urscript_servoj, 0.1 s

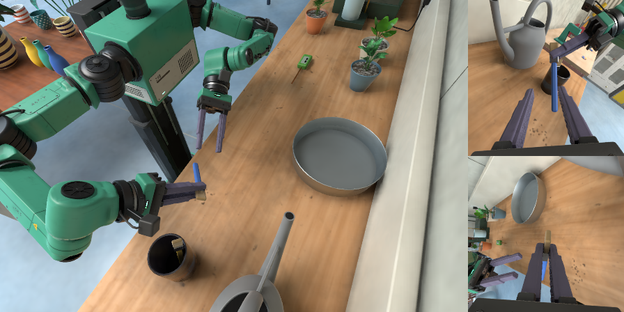R joints 71 102 -74 95 -38 72 -3, 420 -320 1125, 36 67 -64, -6 -67 -74, 9. L joints 66 23 -68 114 -124 46 50, 373 -204 1118, 32 -86 -41, -72 -50 48, 40. Torso joints 805. Camera 629 -470 1584, -33 47 -82, 88 48 -8
servoj([1.2444, 1.7811, -1.2926, 1.6577, -0.6625, 1.2528, -0.0584]) # right
rq_move(226) # right
servoj([1.1592, 0.3992, -1.1808, 1.9816, -2.1635, 0.7957, 0.8777]) # left
rq_move(128) # left
set_torso([0.805])

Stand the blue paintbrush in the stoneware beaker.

servoj([1.3458, 1.8099, -1.2835, 1.6376, -0.7620, 1.2942, -0.1014]) # right
rq_move(255) # right
servoj([1.1716, 0.4785, -1.1409, 2.0666, -2.1124, 0.8195, 0.8799]) # left
rq_move(1) # left
